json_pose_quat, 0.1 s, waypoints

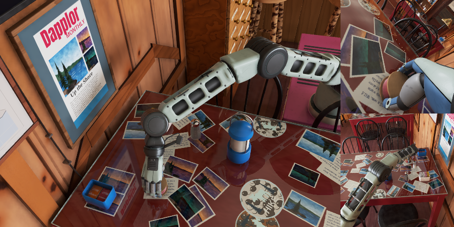R 960 -587 788, 0 -1 -100, 97 25 0, 50, tips 13 10 105, 18 72 105, 3 73 106, -10 69 102, -23 69 92. Camera 1398 -276 1649, -62 -33 -71, -39 92 -9
{"arm": {"position": [0.960, -0.587, 0.788], "rotation": [0.002, 0.610, 0.792, -0.004], "gripper": 0.050, "thumb": [0.013, 0.010, 0.105], "index": [0.018, 0.072, 0.105], "middle": [0.003, 0.073, 0.106], "ring": [-0.010, 0.069, 0.102], "little": [-0.023, 0.069, 0.092]}}

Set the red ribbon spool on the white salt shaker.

{"arm": {"position": [0.957, -0.588, 0.836], "gripper": 0.035, "thumb": [0.013, 0.024, 0.103], "index": [0.018, 0.063, 0.105], "middle": [0.003, 0.066, 0.105], "ring": [-0.010, 0.066, 0.102]}}
